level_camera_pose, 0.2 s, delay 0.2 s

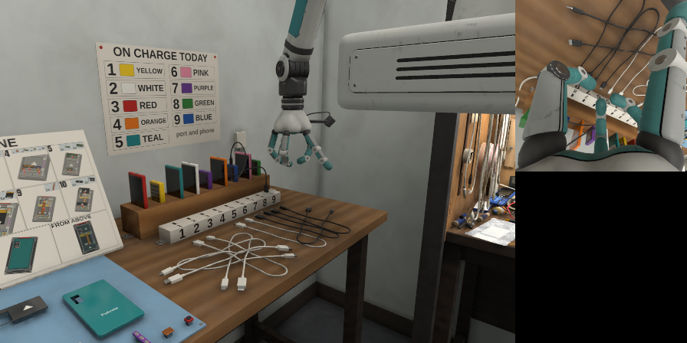R 92 199 918, 0 100 -1, -88 0 -48, 27, tips 0 -25 132, 109 -35 133, 13 18 133, -11 14 133, -112 -36 130. Base. Camera 354, 0 23 97, 100 1 0
R523550480500600499412500452027t500500500i500500500m500500500r500500500l500500500 B500500500

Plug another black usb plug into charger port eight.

R523567479500600500412500452021t500505499i504499497m498497499r501499499
